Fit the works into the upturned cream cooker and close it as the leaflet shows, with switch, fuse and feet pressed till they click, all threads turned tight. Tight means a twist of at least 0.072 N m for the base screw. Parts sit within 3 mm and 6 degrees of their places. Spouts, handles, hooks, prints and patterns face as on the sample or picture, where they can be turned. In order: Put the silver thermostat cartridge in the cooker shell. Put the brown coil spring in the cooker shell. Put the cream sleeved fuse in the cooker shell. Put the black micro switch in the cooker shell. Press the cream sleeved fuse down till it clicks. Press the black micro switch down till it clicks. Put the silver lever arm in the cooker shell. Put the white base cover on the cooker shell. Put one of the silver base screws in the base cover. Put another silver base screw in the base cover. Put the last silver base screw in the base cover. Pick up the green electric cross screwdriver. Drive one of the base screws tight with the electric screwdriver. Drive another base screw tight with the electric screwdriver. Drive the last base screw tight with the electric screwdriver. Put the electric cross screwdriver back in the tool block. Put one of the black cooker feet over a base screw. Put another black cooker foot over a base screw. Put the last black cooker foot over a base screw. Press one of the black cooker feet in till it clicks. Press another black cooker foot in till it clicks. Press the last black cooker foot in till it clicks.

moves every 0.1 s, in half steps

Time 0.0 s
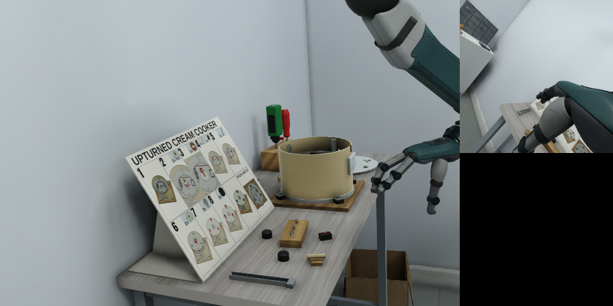C514 R577583466454588489412453491096t515488623i521606624m504606625e564487468

hold
R498498510498504498500
R495494526497512493500
R493486548494524489500
R489480569490534486500
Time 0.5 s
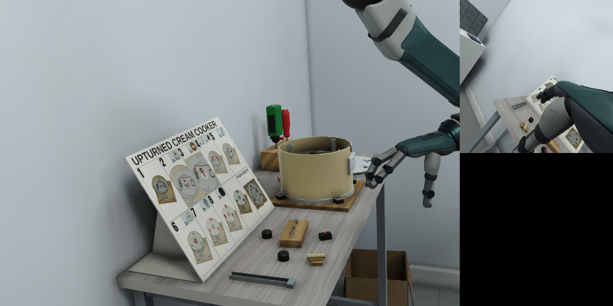C514 R576581473458590492409458504096t515488623i521606624m504606625e562484475

R484476587487544483500
R482472598483550481500
R482470607481552480500
R484466609481550480500
R484462607481548482500
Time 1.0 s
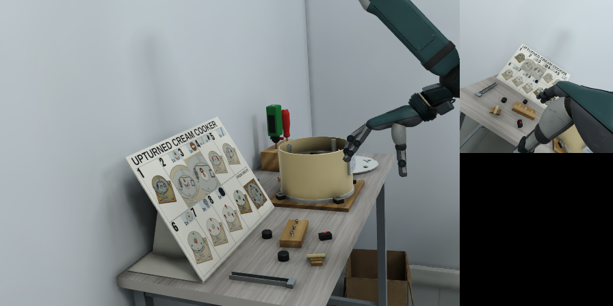C514 R571574500471596493416479550096t515488623i521606624m504606625e565459505

R484460607481546484500
R484458607480544486500
R486458607480542486500
R488456608480540486500
R486456607480538488500
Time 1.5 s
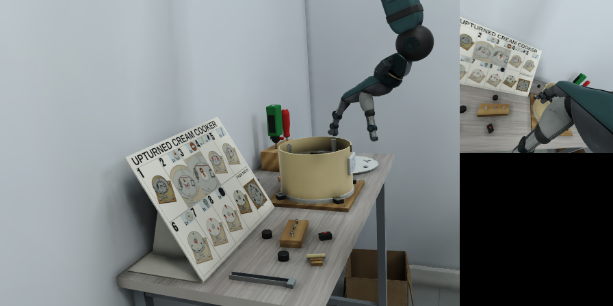C514 R567562528479596484442501582096t515488623i521606624m504606625e584428523

R488456606480536488500
R488456606480534488500
R488456606479534490500
R488458606479532490500
R490458606479532490500
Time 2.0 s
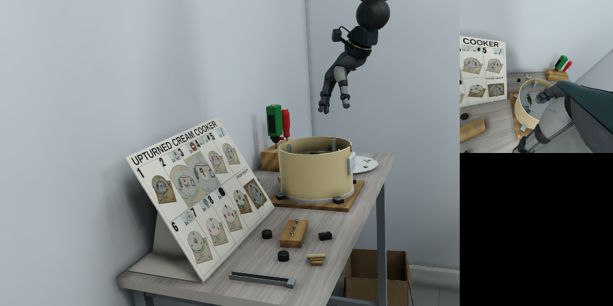C514 R563552553481594472469521593096t515488623i521606624m504606625e601412526

R490458606479530490500
R490458606479530490500
R488458606479528490500
R489458604479528490500
R489458604481528490500
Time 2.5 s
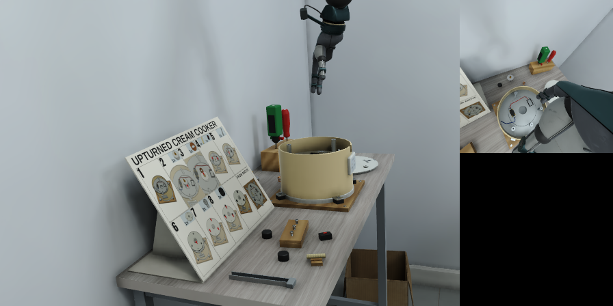C514 R559538583479589459501543590096t515488623i521606624m504606625e607412532

R490462596483526493500
R491464584485522493500
R492472566487516494500
R496482546493510497500
R497490526496506497500
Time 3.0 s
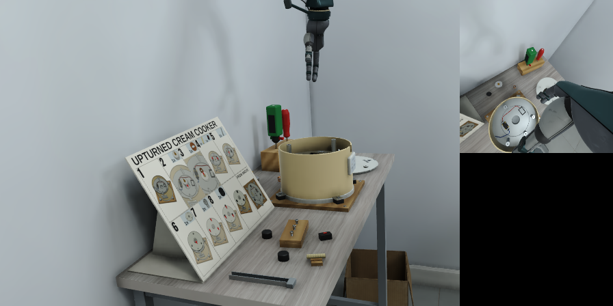C514 R557531601477585452518552583096t515488623i521606624m504606625e607421540

hold
hold
hold
B500500502
B501500506
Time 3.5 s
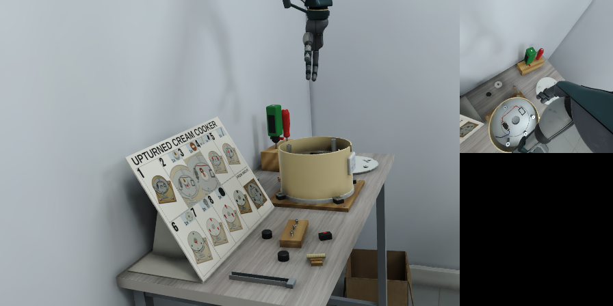C514 R556531602477584452519553583096t515488623i521606624m504606625e607422541

B501500513
B502500519
B503500525
R498500500 B503500531
R498500500500500500500 B503500538
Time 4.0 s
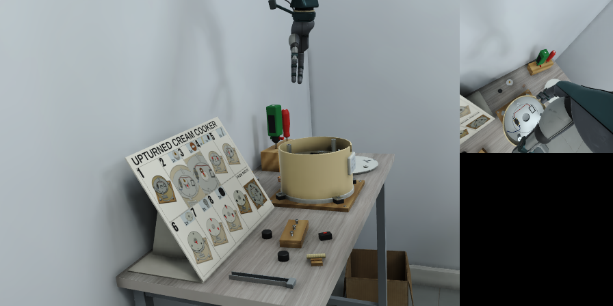C514 R543531592481584450511553584096t515488623i521606624m504606625e601422537

B504500543
B505500548
R498500500 B506500553
B506500558
R498500498 B506500562
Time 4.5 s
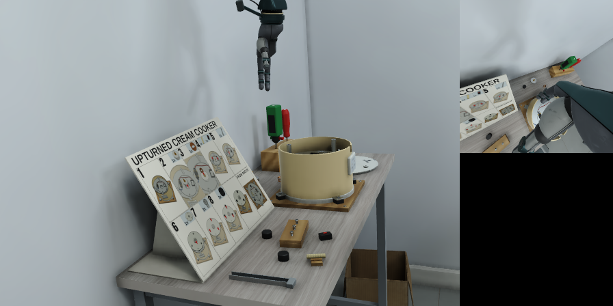C514 R520531568491584447494553585096t515488623i521606624m504606625e587422526

B506500567
B507500570
B508501574
B508501577
B508501579
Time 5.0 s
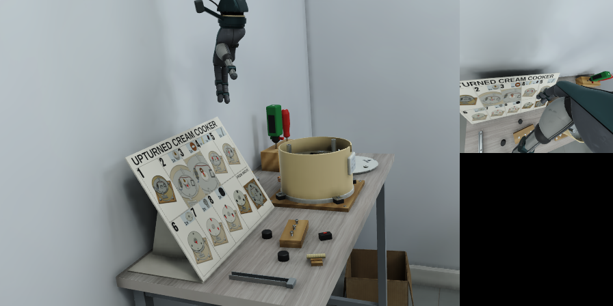C514 R495531527506584447471553580096t515488623i521606624m504606625e572422506

B508501581
B508501583
B508501584
B509501585
B509501585
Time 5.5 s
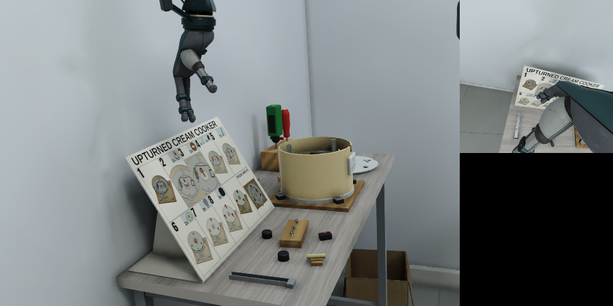C514 R483531480521584451449553568096t515488623i521606624m504606625e563422479

R500500498 B508501584
B508501584
B508501583
B508501581
B508501579
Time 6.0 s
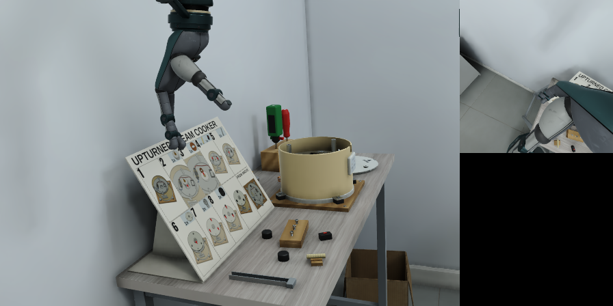C514 R487531421537584461429553547096t515488623i521606624m504606625e562422449

B508501577
B508501574
B507501570
B506501566
R500498502 B506501563
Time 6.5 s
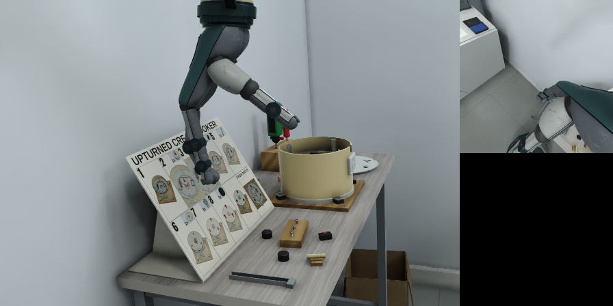C514 R504531378546584472419553526096t515488623i521606624m504606625e568422425

B506501558
B505501553
B504501548
R500500502 B504501543
B504501537
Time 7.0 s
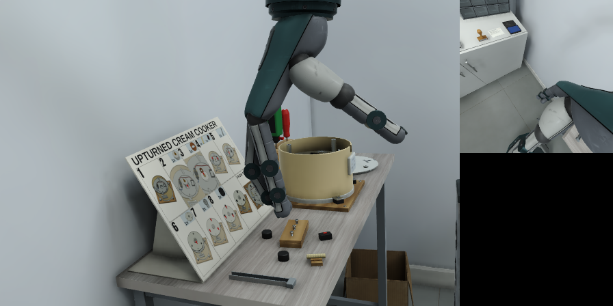C514 R522530352550584481416552511096t515488623i521606624m504606625e577422409

B503501531
B502500525
R500500502 B502500520
B501500514
R498500502 B500500507
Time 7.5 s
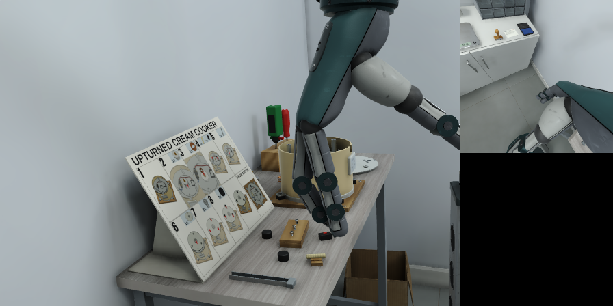C514 R531531342551584485415552504096t515488623i521606624m504606625e582422403

B498500502
B492500498
B483501495
B474501494
B466500495
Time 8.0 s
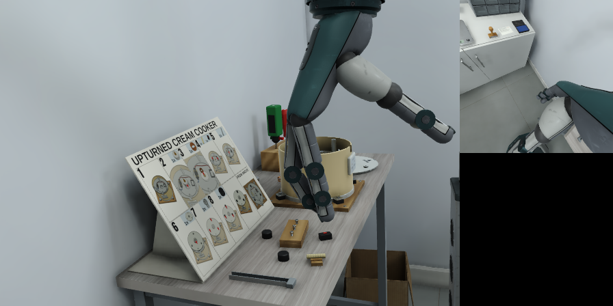C514 R530531353551584484415553506096t515488623i521606624m504606625e583422410

B458500494
B452501489
B446501486
B440501486
B436501484
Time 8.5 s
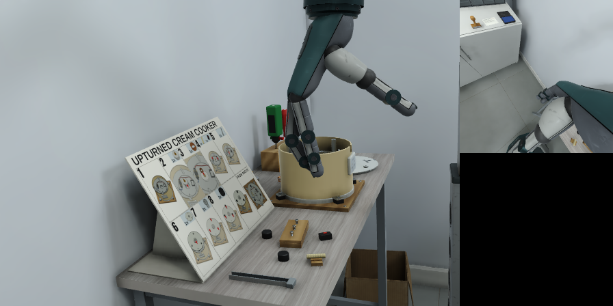C514 R534531386550584481416553511096t515488623i521606624m504606625e589422439

B433501483
B431501482
B430501482
B431501482
B433501482
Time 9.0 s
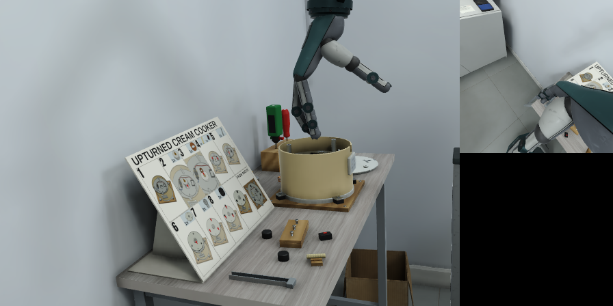C514 R542531430549584478417553517096t515488623i521606624m504606625e600422478

B435501482
B439501483
B444500485
B449500486
B455500487
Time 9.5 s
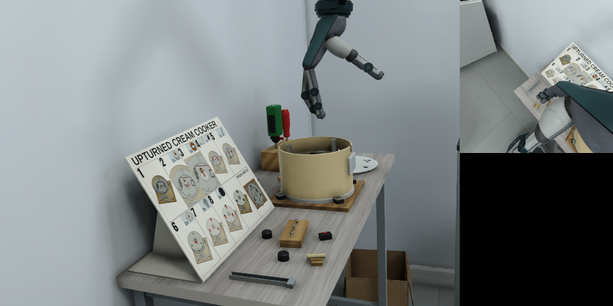C514 R551530465547584475418552522096t515488623i521606624m504606625e612422510

B463500488
B471500491
B480500493
B489500496
hold
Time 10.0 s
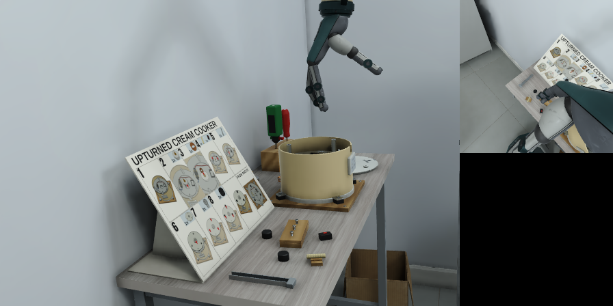C514 R555530478547584474418552523096t515488623i521606624m504606625e618422525

hold
hold
hold
hold
hold
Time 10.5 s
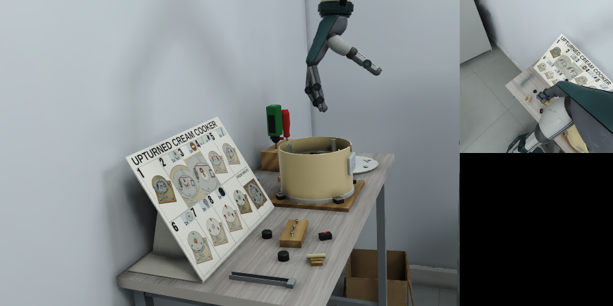C514 R554531478547584474418552524096t515488623i521606624m504606625e618422525

hold
hold
R500504500
R500512500e500512500
R500522500e502524500
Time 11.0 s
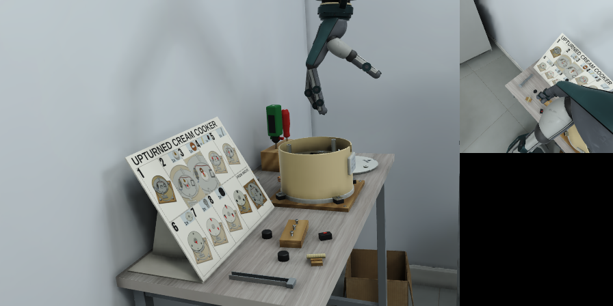C514 R554533478547584474418552524096t515488623i521606624m504606625e618423525

R500534500e502534500
R500540500e500540500
R500548500e498546500
R500552500e498548500
R500550500e498546500
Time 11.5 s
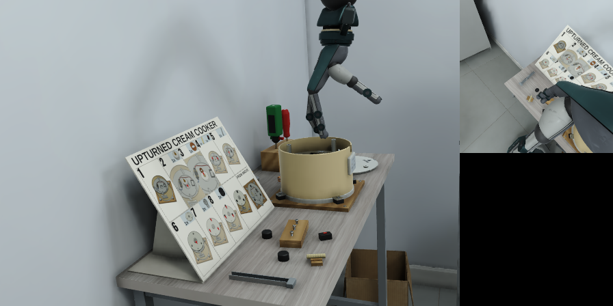C514 R554545478547584474418553524096t515488623i521606624m504606625e617434525

R500544500e500542500
R500540500e500540500
R500538500e500538500
R500536500e500538500
R500540500e500540500
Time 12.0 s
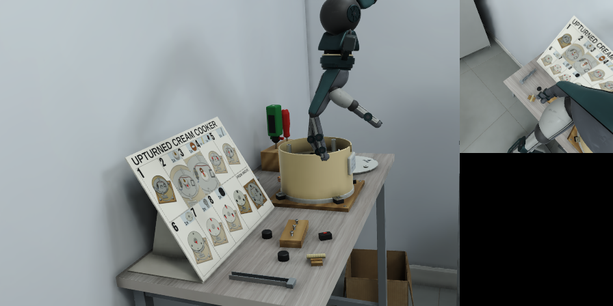C514 R554556478547584474418552524096t515488623i521606624m504606625e617445525

R500540500e500540500
R500538500e502538500
R500538500e502538500
R502540500e500540500
R500542500e500540500
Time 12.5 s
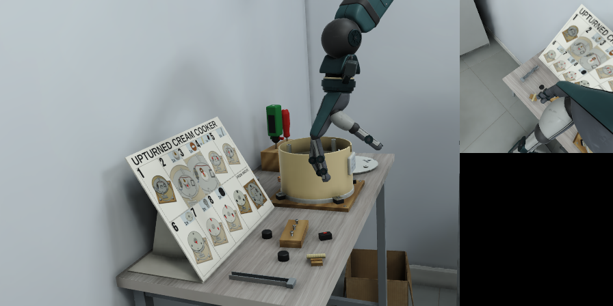C514 R554567478547584474418553524096t515488623i521606624m504606625e617456525

R500538500e500538500
R500536500e500536500
R500534500e500536500
R500536500e500538500
R500538500e500538500
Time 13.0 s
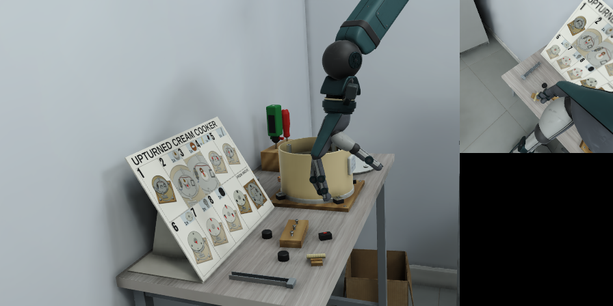C514 R554576478547584474418552524096t515488623i521606624m504606625e617467525

R500538500e500538500
R500534500e502536500
R500528500e504534503
R500520500e504526503
hold
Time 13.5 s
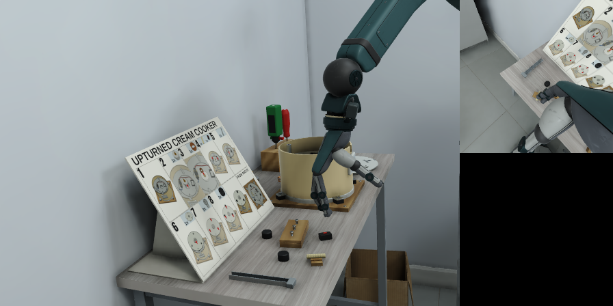C514 R554585478547584474418552524096t515488623i521606624m504606625e618476525

hold
hold
hold
hold
hold
Ri501500500
Rm501500500
Ri502500500m502500500
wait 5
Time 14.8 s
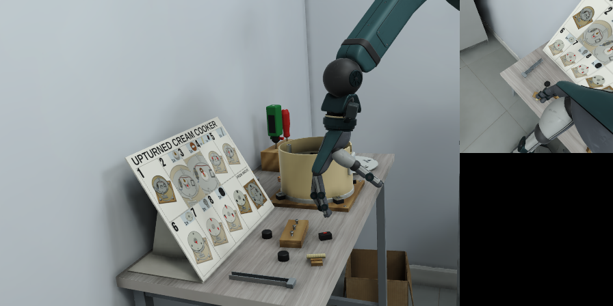C514 R554585478547584474418552524096t515488623i523606624m506606625e618476525

R497496516500500502500t500509501i501488501m500491500
R492490533499502504500t500511501i501485501m500488500
R483480556499504506500t500514501i500487500m500488500
R478474573499506506500t500512500i500489500m500488500
R475468589499506508500t500512500i500495500m500488500
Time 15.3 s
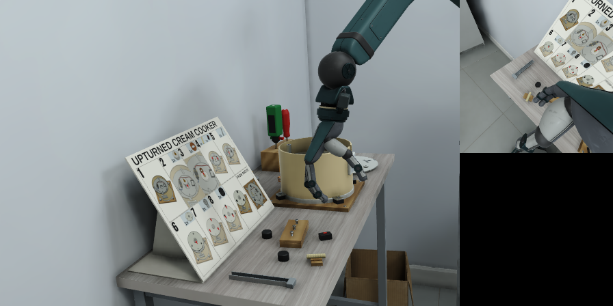C514 R551581489543586471417550525073t515503625i524589625m506592625e619471531

R473466599498506510500t500505500i500495500m500494500
R473464603500506510500t500505500i500496500m500495500
R471464602500508510500t500505500
R471466602500508510500t501519498i499491499m500491498
R471466602502506511500t500506500i500496500m500496500
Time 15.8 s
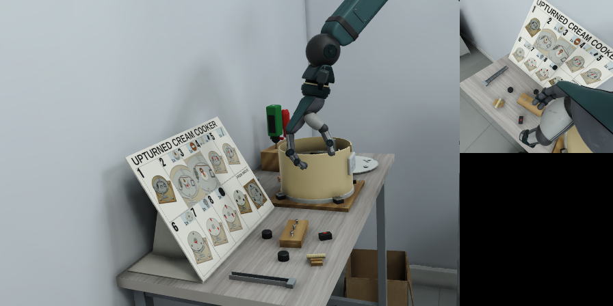C514 R543572516532589468414542531051t515515624i524581625m506582625e622462545

R471464602502506511500t500496500i500502500m501501500
R471464602502508511500
R471464602504508511500
R471464602504506511500m500501500
R473466603504506511500
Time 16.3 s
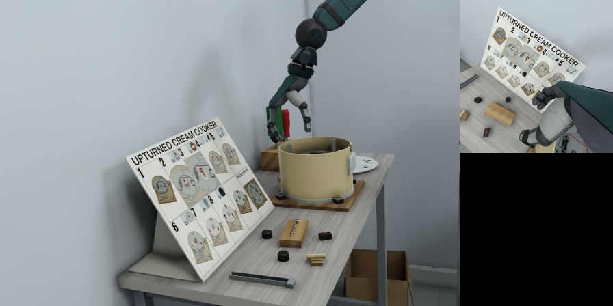C514 R534562543520593469413532537056t515512624i524582625m507582625e625458557

R472464605506506511500
R472464605506506511500
R471466602506506509500
R471468602506506509500
R470478604508506510500
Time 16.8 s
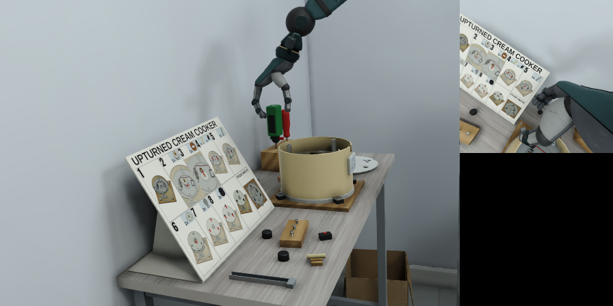C514 R526552571510596473413521544056t515512624i524582625m507582625e626457566

R472500605508506510500
R473524601508504510500
R476552587509504508500
R480574576507504507500
R481586568507502507500
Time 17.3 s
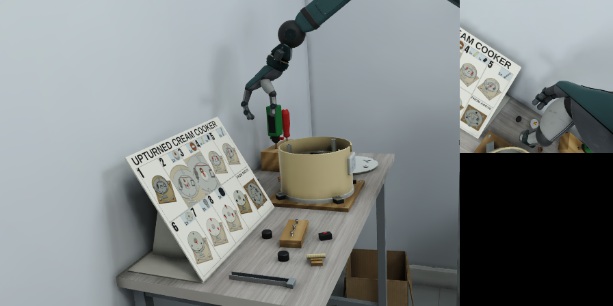C514 R519562595501598480413511549056t515512624i524582625m507582625e619465576

R484592562507502505500
R485594558507502505500
R483594558507502505500
R483594558507502505500
R485592558507502505500
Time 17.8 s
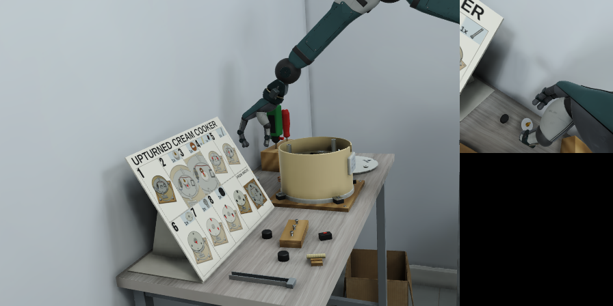C514 R514587612497599485414505551056t515512624i524582625m507582625e609482585

R486582552505502505500
R488570544506502503500
R492552531504500503500
R496534522504500503500
R498516512
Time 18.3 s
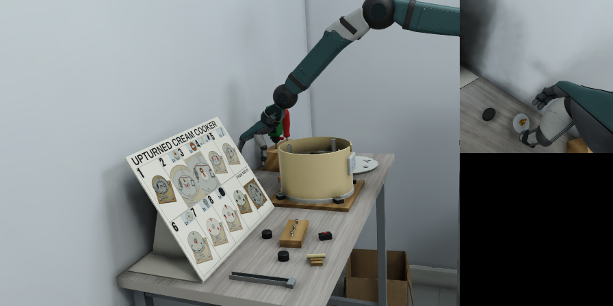C514 R510604622494599489414501551056t515512624i524582625m507582625e604497590

hold
hold
hold
hold
R499514496
R496530491500498500500
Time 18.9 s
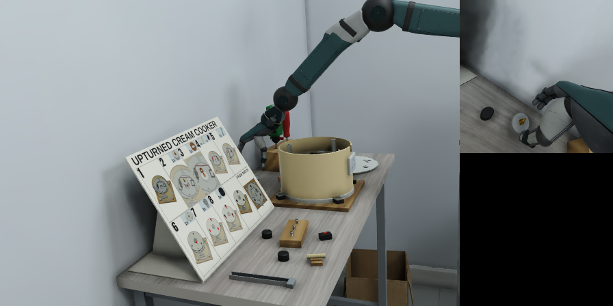C514 R510605622494599490414500551056t515512624i524582625m507582625e604498591

R496538491
R497538493
R501534496
R500526498
R500516500
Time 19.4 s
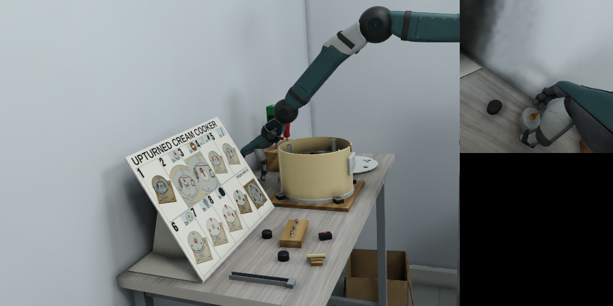C514 R510615621494599490414500551056t515512624i524582625m507582625e602506591

hold
hold
hold
Rt500505500i500495500m500495500
hold
Rt500505500i500495500m500495500
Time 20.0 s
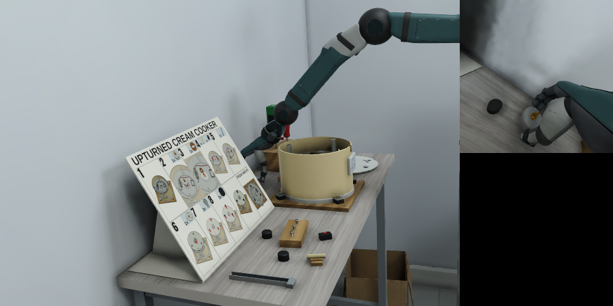C514 R510615621494599490414500551049t515515624i524579625m507579625e602506591

Rt500504500i500495500m500495500
Rt500504500i500495500m500496500
Rt500504500i500495500m500496500
Rt500504500i500495500m500496500
Rt500504500i500495500m500496500
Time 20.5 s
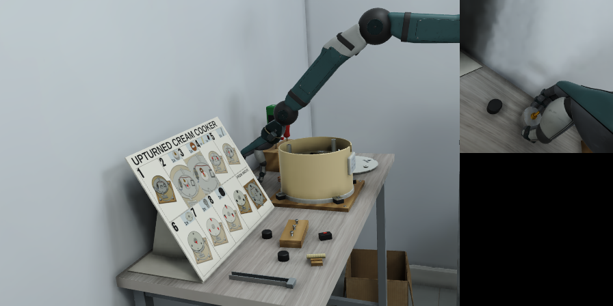C514 R510615621494599490414500551039t516519624i524573625m507573625e602506591

Rt500499500i500501500m500495500
Rt500504499i500498499m500499499
Rt500510498i499496499m500498499
Rt500511498
R500490500m500497499
R500476500t501509499i500495499m500496499
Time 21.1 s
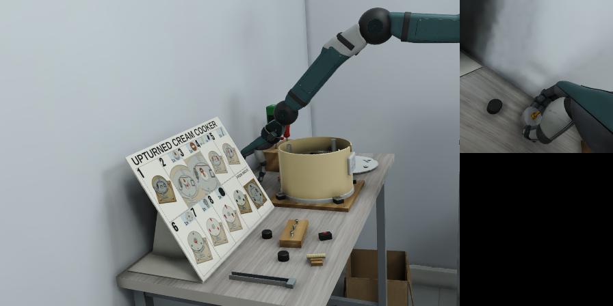C514 R510615621494599490414500551036t515521624i524572625m507572625e602506591

R502458498
R507444495
R512430492
R519416485500498500500t501510498
R526404482t501511498i499494499m500495499
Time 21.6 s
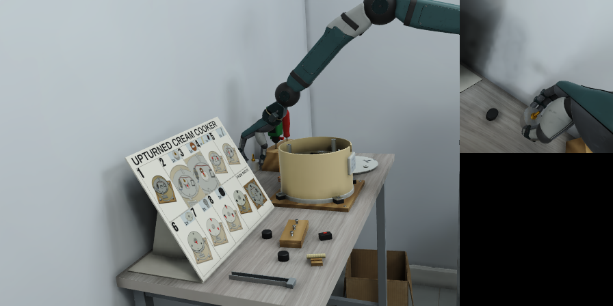C514 R512598619494599490414500550036t515521624i524571625m507572625e606491589

R528398481
R531398477t501513498i499493499m499494499
R536400472500498498500m499494498
R547412464500496498500
R564430453500496498500
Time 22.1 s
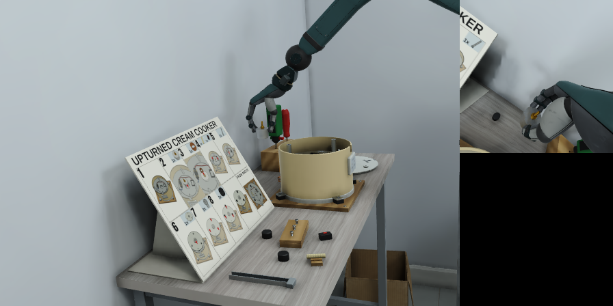C514 R520574614493599490413499549035t515521624i524571625m506571625e619468583

R575452445498496498500
R583474438498494498500
R587490437500494498500
R585498436500494500500
R578504441500494498500
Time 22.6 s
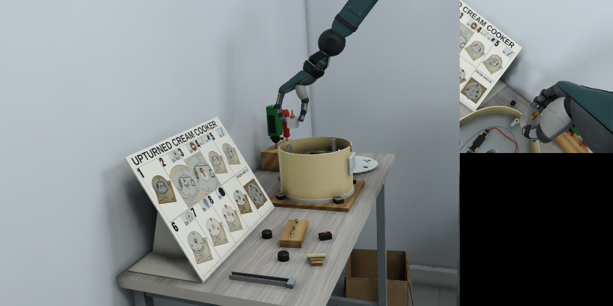C514 R544565597494599490410499544035t515521624i524571625m506571625e635452574

R564508451498494498500
R543514465498496498500
R524522480
R508520491
R503512496
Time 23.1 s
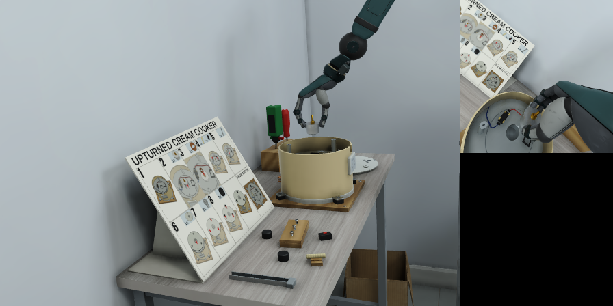C514 R555569589495599489409500542035t515521624i524571625m506571625e639449572

hold
hold
hold
R500514500
R500530500
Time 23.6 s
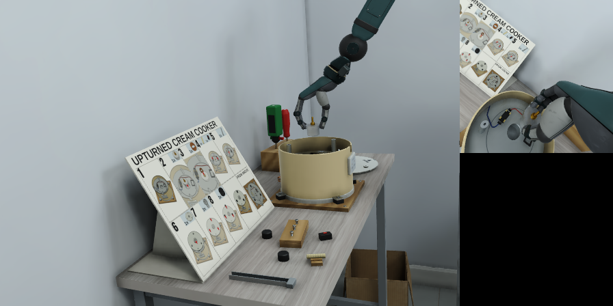C514 R555571589495599489409500542035t515521624i524571625m506571625e638449572

R500542500500502502500
R500548500
R502550498498504502500
R502550498498504502500
R502544500
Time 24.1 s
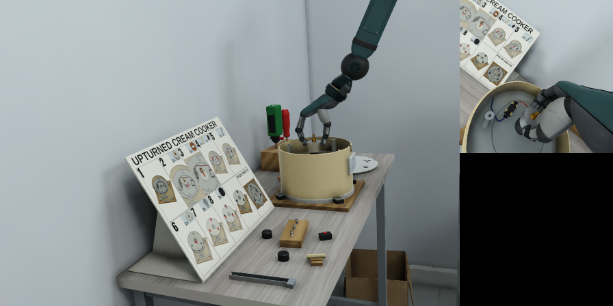C514 R555582589494599488410500544035t515521624i524571625m506571625e629456574

R500536500500502502500
R500528500
R502522500
R502520500
R498522498t501510498i499496499m501497499
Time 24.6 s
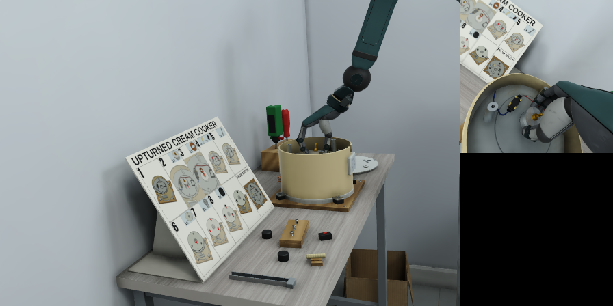C514 R556590589492599487410499544035t514521625i524570625m506571624e624460576

R496518497t501503500i500499500m500499500
Rt501498500i500503500m500502500
Rt500494501i500506501m500505501
Rt500492500i500507500m500506500
Rt500489500i500510500m500511501
